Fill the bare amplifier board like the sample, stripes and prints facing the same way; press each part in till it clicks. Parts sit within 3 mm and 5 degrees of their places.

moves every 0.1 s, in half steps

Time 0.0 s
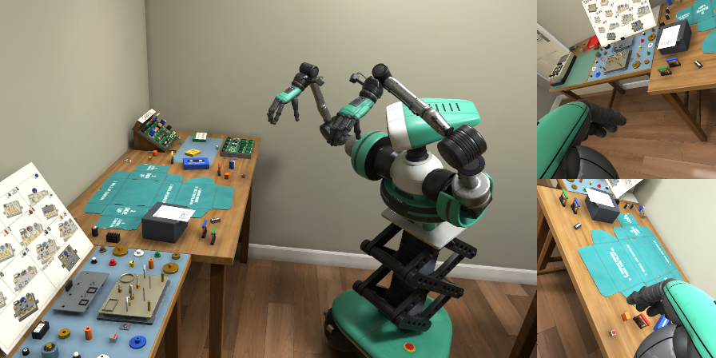C524 R530619669499600500416499445096t515488623i521606624m504606625r487607622l472604602e587639714 L572603570500600500584500554096t515512623i521394624m504394625r487393622l472396602e641587520

hold
R501494501 L501492501
R504480501499500501500e487494496 L506478503e496488501
R506462503e486480497 L507462504499500501500e497472503
R506444503e490458499 L507446504e504456504
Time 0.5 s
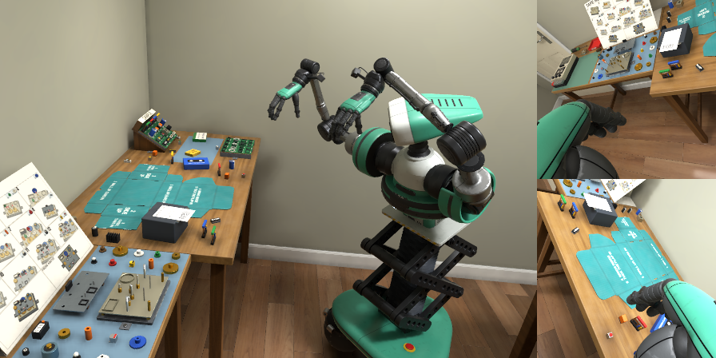C524 R531614670499600499416498445096t515488623i521606624m504606625r487607622l472604602e585638713 L573598571500600499584501554096t515512623i521394624m504394625r487393622l472396602e641585521

R506440503e493448499 L506442503499500501500e506452508
R503440500e496446499 L503442500e507452510
R499450499e501450501 L499450499e507456507
R499458499e507454504 L497458497e507458504
R500458500e508452506 L499458499e508456506
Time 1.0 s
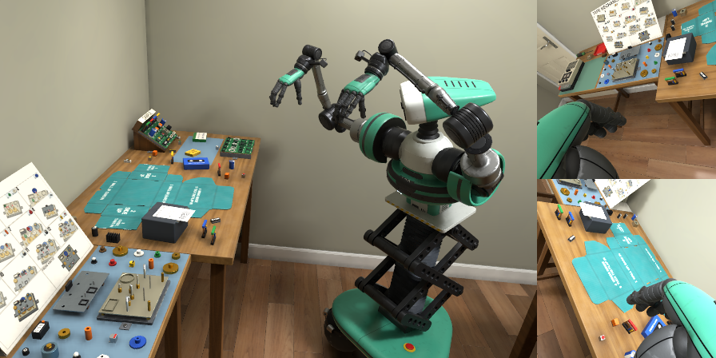C524 R531601670499600499416499445096t515488623i521606624m504606625r487607622l472604602e584625713 L573584571500600499584501554096t515512623i521394624m504394625r487393622l472396602e642573523

R500456500e508452506 L500458500e508456506
R499458499e507452504 L499458499e508458506
R497460497e506456503 L496462499e506460506
R497466497e506460503 L494466497501500499500e506462503
R497474497e506468503 L496476496e504468499
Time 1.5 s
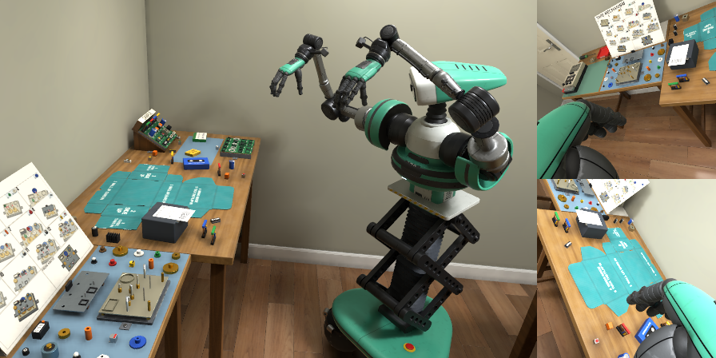C524 R531592670499600499416499445096t515488623i521606624m504606625r487607622l472604602e586613714 L573575571500600499584501554096t515512623i521394624m504394625r487393622l472396602e644563524

R497490497501500499500e503486500 L496490496
hold
hold
R497498500
L501496501500500500500
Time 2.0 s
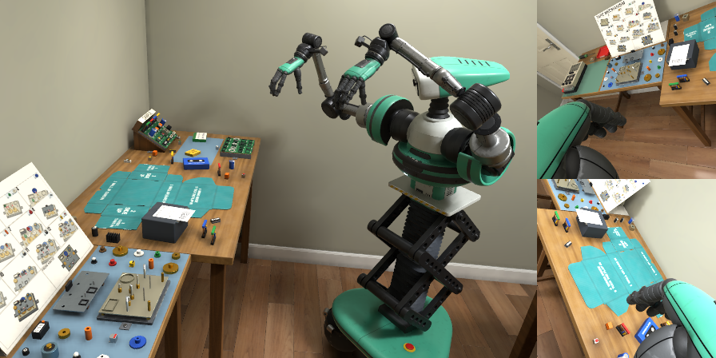C524 R530591669500600500416500445096t515488623i521606624m504606625r487607622l472604602e586611714 L572574570500600500584500554096t515512623i521394624m504394625r487393622l472396602e645560524

hold
R501500501500502500500
R492516506499508496500
R475548514496522484500
R458592528494540472500
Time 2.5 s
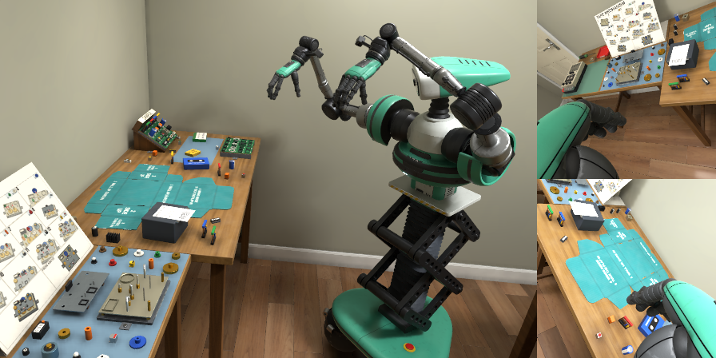C524 R527597671506600498412505454096t515488623i521606624m504606625r487607622l472604602e586613714 L572574570500600500584500554096t515512623i521394624m504394625r487393622l472396602e644560524

R446638542497558460500
R446686554501574451500e514566497
R460730565508586443500e523580494
R487770572517596441500e533590493
R527798578531600441500e544592490
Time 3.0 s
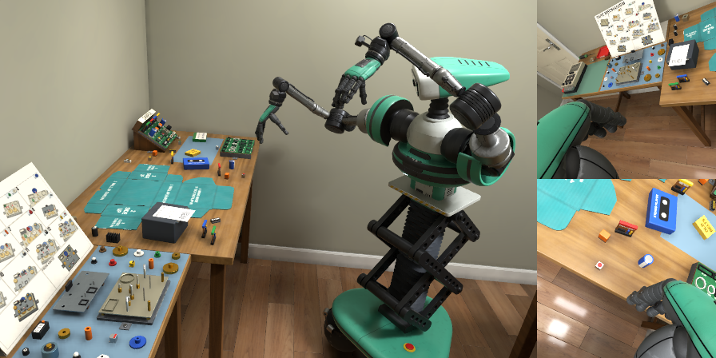C524 R520650685545588484414548520096t515488623i521606624m504606625r487607622l472604602e591629713 L572574570500600500584500554096t515512623i521394624m504394625r487393622l472396602e644560524

R575820586542598441500e559598486
R620812600547582439500e566596479
R647772607537556438500e562586475
R658718596521534439500e552572470
R663674575511522443500e544560470
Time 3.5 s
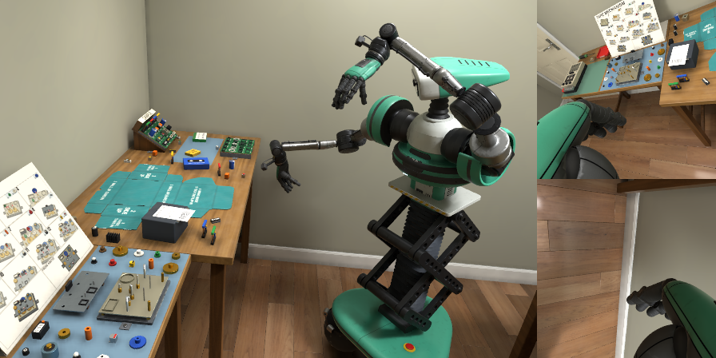C524 R552716708575560474472565570096t515488623i521606624m504606625r487607622l472604602e605651708 L572574570500600500584500554096t515512623i521394624m504394625r487393622l472396602e644561524

R664642554508516446500e541550470
R658614540507510451500e535544473 L501500499
R641586525503506458500e530536476
R616562514500504466500e524526479
R581538507501502476500e516516484
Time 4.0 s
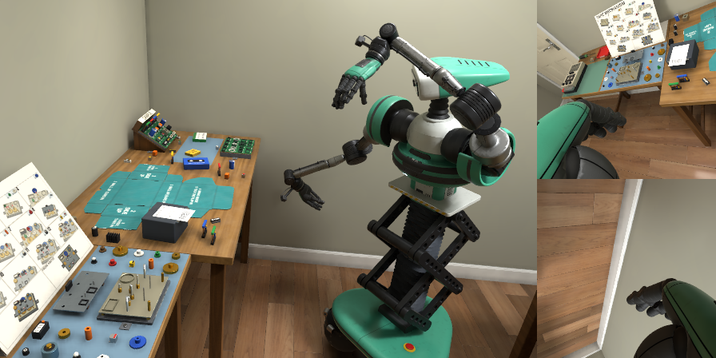C524 R587739715590529469503568573096t515488623i521606624m504606625r487607622l472604602e613661701 L572574570500600500584500554096t515512623i521394624m504394625r487393622l472396602e644561524

R545520503501500487500
hold
R503500500
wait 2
R500500500
R508506500501498499500
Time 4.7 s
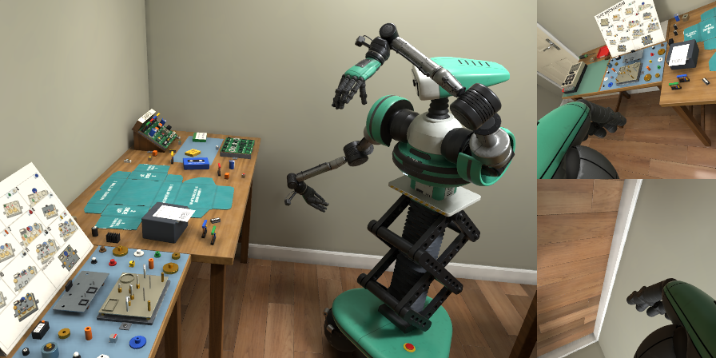C524 R591740716591527469505567574096t515488623i521606624m504606625r487607622l472604602e615662700 L572574570500600500584500554096t515512623i521394624m504394625r487393622l472396602e644560524

R541530499503494494500
R592566496506486489500e538524479
R650598492507476482500e562536466
R698612483504464479500e585540455
R729610469499454476500e599534446
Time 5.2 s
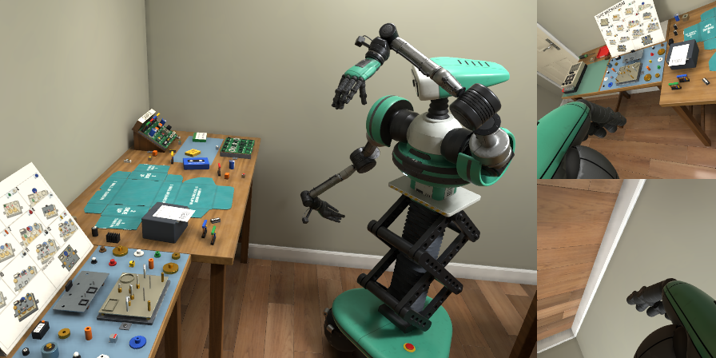C524 R618757715597517485501564577096t515488623i521606624m504606625r487607622l472604602e625668694 L572574570500600500584500554096t515512623i521394624m504394625r487393622l472396602e644561524

R738596455492450477500e605526441
R723576443484452482500e599518441
R690552441480458486500e588508449
R639532446482468490500e565502460
R582516466487480493500e538500476
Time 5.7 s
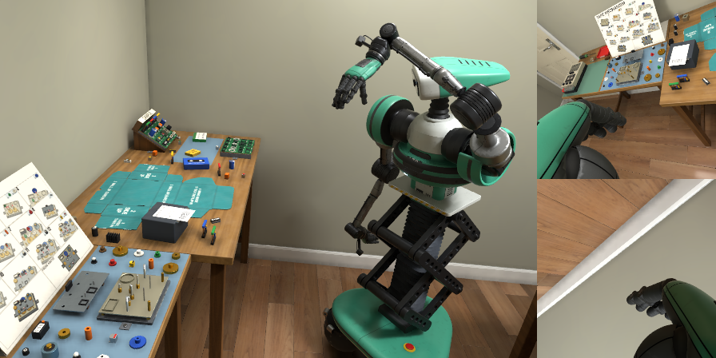C524 R668774703598501521484574566096t515488623i521606624m504606625r487607622l472604602e647672681 L572574570500600500584500554096t515512623i521394624m504394625r487393622l472396602e644560524

R531506486
R506500497
hold
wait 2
L500500500
L499504507506500500500
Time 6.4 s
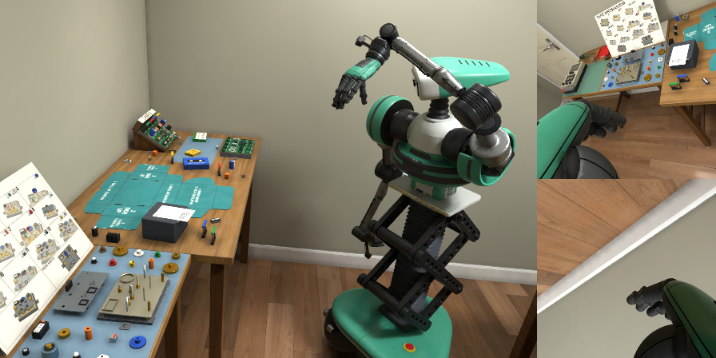C524 R672775702597501525483576563096t515488623i521606624m504606625r487607622l472604602e649672679 L572574570500600500584500554096t515512623i521394624m504394625r487393622l472396602e644560524

L496512516514500500500e500506494
L496522527524500499500e501506490
L494528537533498499500e503510486
L496532549545496497500e503510483
L499536561557494494500e504514479
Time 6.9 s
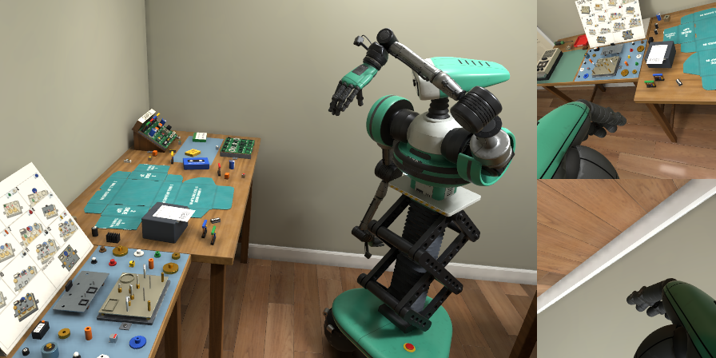C524 R672775702597501525483576563096t515488623i521606624m504606625r487607622l472604602e649672679 L571580579501598522583487554096t515512623i521394624m504394625r487393622l472396602e644562522

L503534571566490490500e508516475
L507530578576482483500e506520475
L510522583588474475500e508522472
L513506583596466466500e511522469
L513492578605460455500e514524466
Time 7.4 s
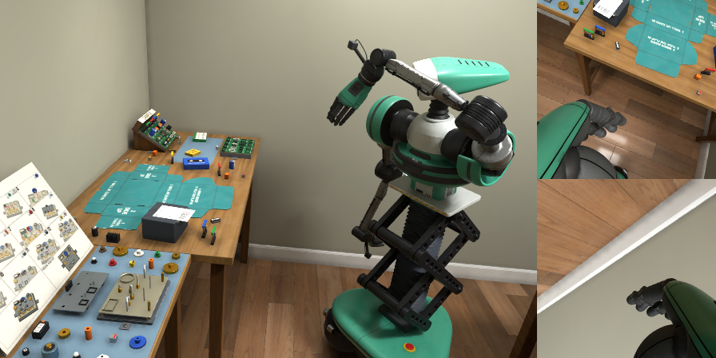C524 R672775702597501525483576563096t515488623i521606624m504606625r487607622l472604602e649672680 L573585601505561579568440542096t515512623i521394624m504394625r487393622l472396602e646567515

L506476565609452442500e513530465
L494466545613444429500e516530465
L477460520616438418500e517534463
L459462493616434407500e520534463
L443476463617430397500e520534466
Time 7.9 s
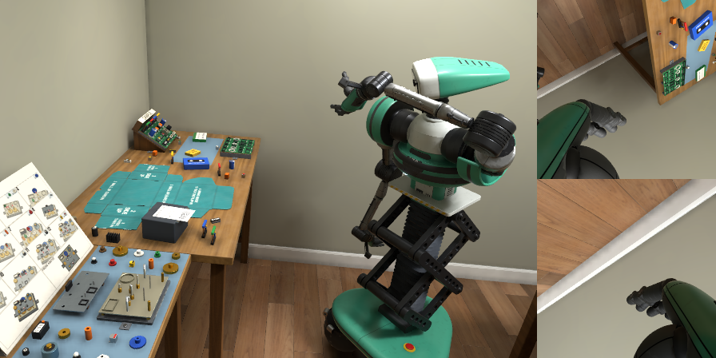C524 R672775702597501525483576563096t515488623i521606624m504606625r487607622l472604602e649672679 L569574611468477592506403478096t515512623i521394624m504394625r487393622l472396602e650574507

L431498436617428388500e521534467
L424528409616428384500e525536466
L426562393615428383500
L436596383612426383500
L456626383606424385500
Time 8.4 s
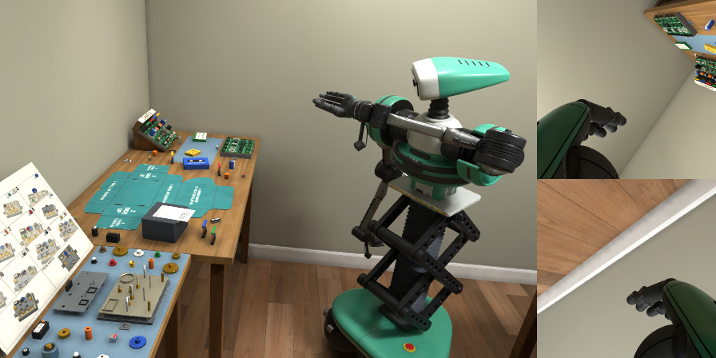C524 R672775702597501525483576563096t515488623i521606624m504606625r487607622l472604602e649672680 L549584586402490519483483403096t515512623i521394624m504394625r487393622l472396602e656582499

L480648384599424390500
L507662394592424397500
L533666408583424402500
L554662424572426408500e524526482
L569650439561430417500e521516487
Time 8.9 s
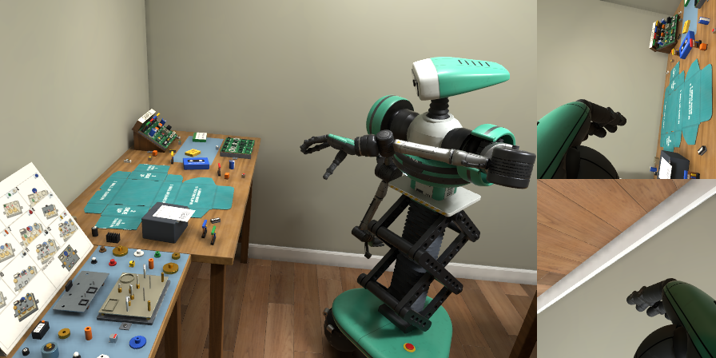C524 R672775702597501525483576563096t515488623i521606624m504606625r487607622l472604602e649672680 L551622561427567485552539424096t515512623i521394624m504394625r487393622l472396602e662590494

L581632453550436425500e518516490
L583614467541442434500e518512490
L579592475533450442500
L569570484524458453500
L558552490516468465500
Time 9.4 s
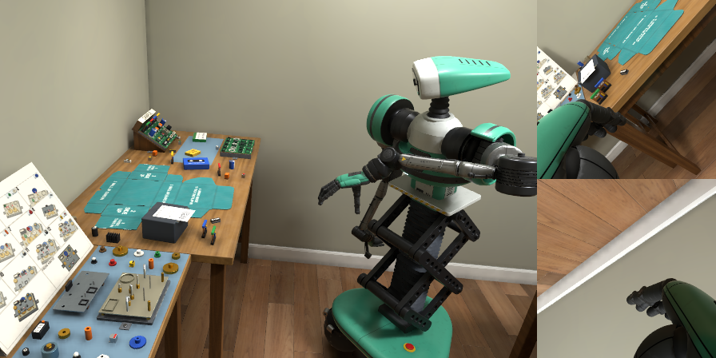C524 R672775702597501525483575563096t515488623i521606624m504606625r487607622l472604602e648672679 L572653552484599495596514475096t515512623i521394624m504394625r487393622l472396602e667594492

L540532494510480476500
L523516497506490486500
L507506499
hold
hold
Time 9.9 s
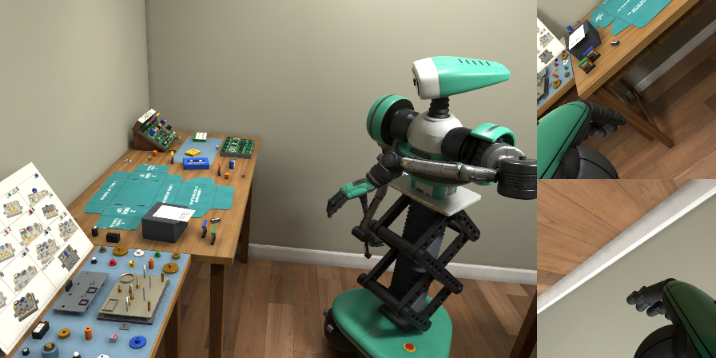C524 R672775702597501525483576563096t515488623i521606624m504606625r487607622l472604602e648672679 L580659551500600500599500488096t515512623i521394624m504394625r487393622l472396602e668595491

hold
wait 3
Li501500500r500513501l500503502
Li502500500m501500500r500540494l502524507
Li502500500m502500500r502560468l506556494
Lr503549451l507560465
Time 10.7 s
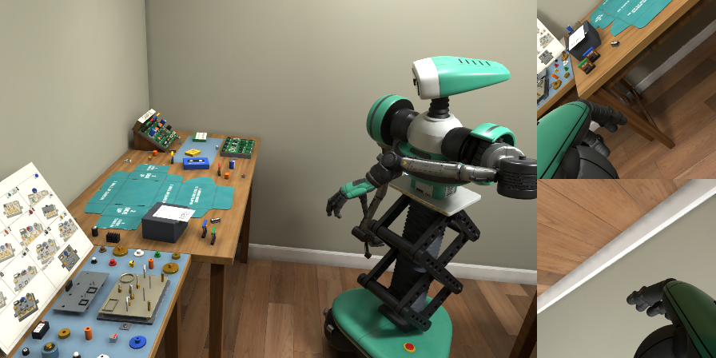C524 R672775702597501525483576563096t515488623i521606624m504606625r487607622l472604602e648672679 L580659551500600500599500488096t515512623i523395624m505394625r487424619l473413609e667595491

Lr503522455l504535454
Ll501507468
Ll500499487
Lr500500498
Lr500500499l501500498 B501498497
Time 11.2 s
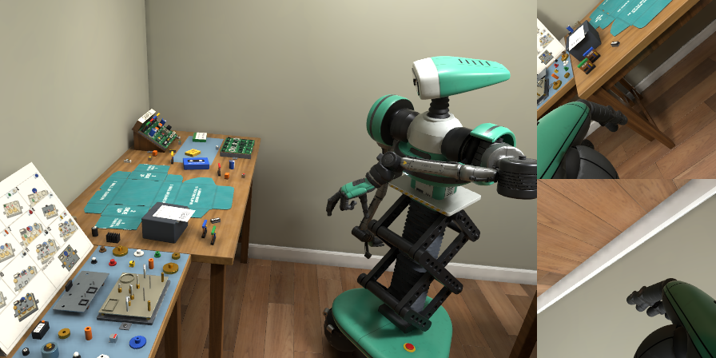C524 R672775702597501525483576563096t515488623i521606624m504606625r487607622l472604602e648672679 L580659551500600500599500488096t515512623i523394624m506394625r490460567l478461561e667595491

Ll500500498 B504492489
B508484477
Ll500500499 B511476466
B514469455
B517463446
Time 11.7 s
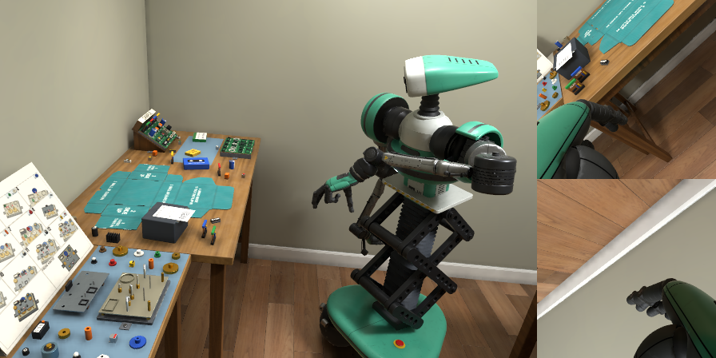C524 R672775706599501516489575565096t515488623i521606624m504606625r487607622l472604602e646672686 L567659564500600501598500479096t515512623i523394624m506394625r490460567l479461560e649595497

B520457437
B522451430
B523447424
B524443419
B525441415
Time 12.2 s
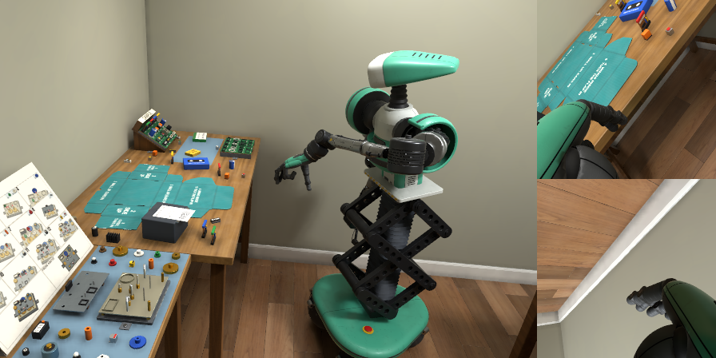C524 R672775719600501492505575565096t515488623i521606624m504606625r487607622l472604602e643672705 L536659606500600500590500456096t515512623i523394624m506394625r490460567l479461560e599595521

B526439413
B526440413
B525440415
B524442418
B523445422
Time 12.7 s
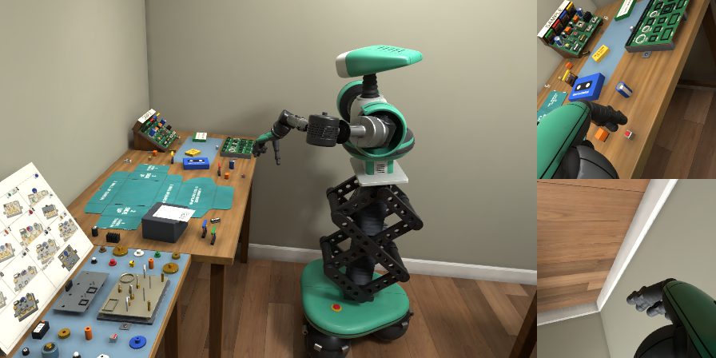C524 R677775734593501463524575561096t515488623i521606624m504606625r487607622l472604602e645672730 L513659667500600500573500432096t515512623i523394624m506394625r490460567l479461560e549595567

B522450427
B520455434
B518461443
B515468453
B512475463
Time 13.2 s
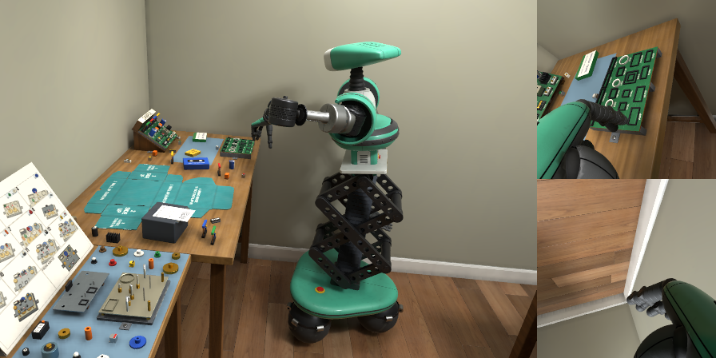C524 R684775743582501443537576554096t515488623i521606624m504606625r487607622l472604602e651672746 L509659714500600500556500417096t515512623i523394624m506394625r490460567l479461560e522595608

B509482473
B506489485
hold
hold
L501498496
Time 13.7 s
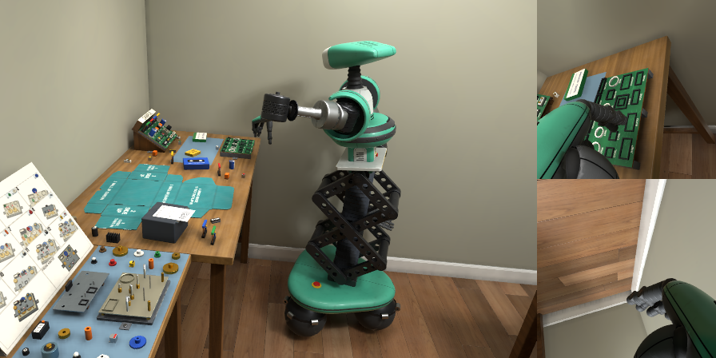C524 R685775745579501439539576552096t515488623i521606624m504606625r487607622l472604602e653672750 L510659724500600500552500415096t515512623i523394624m506394625r490460567l479461560e517595619

hold
hold
hold
hold
hold
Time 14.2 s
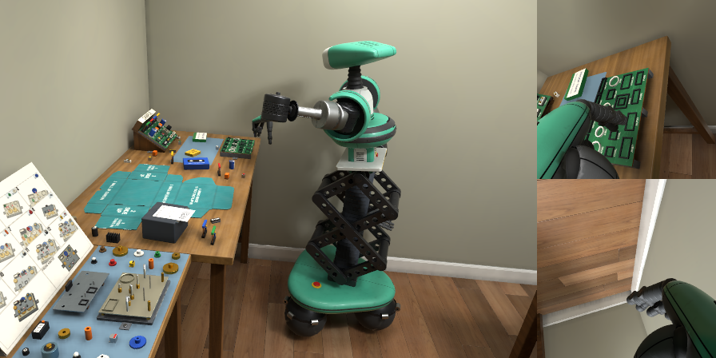C524 R685775745579501439539576552096t515488623i521606624m504606625r487607622l472604602e653672750 L510659724500600500552500415096t515512623i523394624m506394625r490460567l479461560e517595618

L483500475t500498501i500505501m500502500
L463500449t500493501i500511501m500508500
L441500415t500489501i500514501m500512500
L429500395t500488501i501512500m500512500
L425500383t500488500i501511500m500512500e561514411
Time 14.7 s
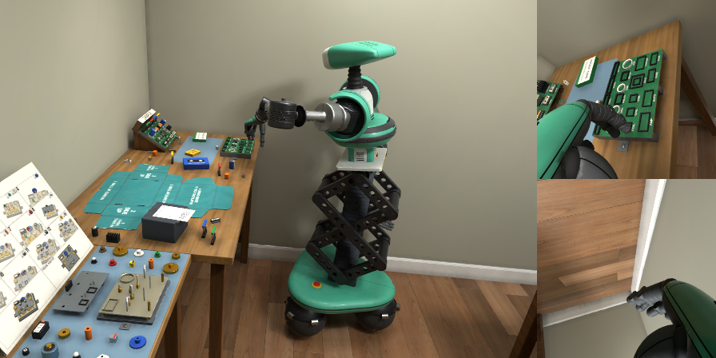C524 R685775745579501439539576552096t515488623i521606624m504606625r487607622l472604602e653672750 L500659710500600501552500415078t515501624i523410626m506406625r490460567l479461560e524598605

L429500378t500488500i500511500m500512500
L434498377t500488500i500511500m500512500
L438500376499502499500t500488500i500512500m500512500
L443500373t500490500i500505500m500512500
L448500371t500490500i500506500m500505500
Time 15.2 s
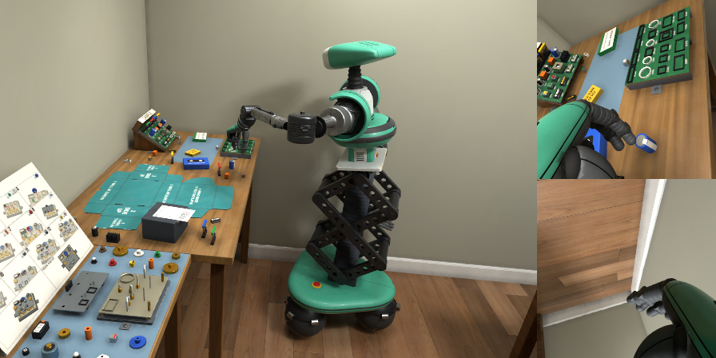C524 R685775745579501439539576552096t515488623i521606624m504606625r487607622l472604602e653672750 L484659682501600501552500414045t515484625i524426626m506423625r490460567l479461560e541603587

L453502368t500497500m500505500
L458502367t500497500
L463504364499502501500t500496499i500503499m500503499r500500499
L467506366t501486497i499507498m500507498r500500497l500499498
L475508364t500499500i500499500m501500500r499500500l501500500
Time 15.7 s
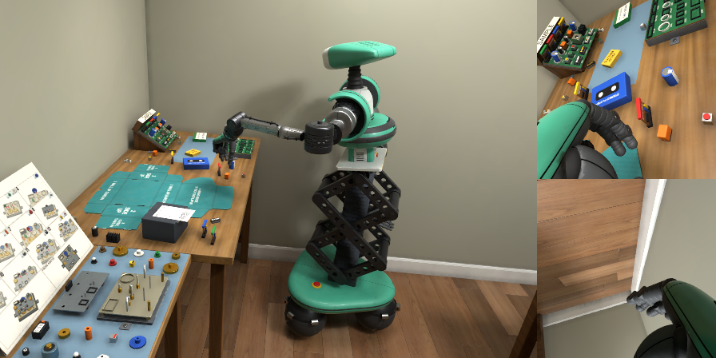C524 R685775745579501439539576552096t515488623i521606624m504606625r487607622l472604602e653672750 L472660646500600501551501414026t516473624i524433625m506432624r490460565l479461559e554607579

L479510363r500500501l500500501
L483512361
L489514361e523510494
L496516363e518510496
L501518363499502499500t500501500e511508497
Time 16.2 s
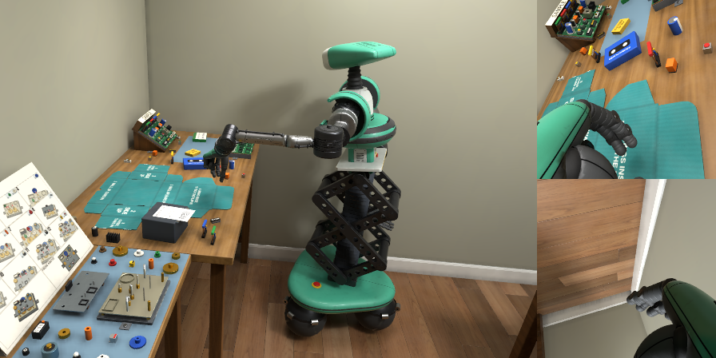C524 R685775745579501439539576552096t515488623i521606624m504606625r487607622l472604602e654672750 L469663611500600501551501414031t515476624i524430625m507430625r490460566l478461560e561609576

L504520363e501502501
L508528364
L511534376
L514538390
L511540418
